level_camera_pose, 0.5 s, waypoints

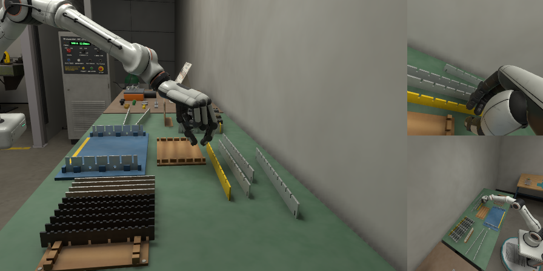R -8 256 894, 18 98 -4, 95 -18 -25, 13, tips 21 50 176, 33 84 178, 9 83 177, -14 57 94, -30 55 85. Base. Camera 344, 1 26 96, 100 -2 0
R498564473518598496595482475013t500500500i500500500m500500500r500500500l500500500 B500500500

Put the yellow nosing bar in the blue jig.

R512567462522598503597478512013i500499500r500500499l500501499
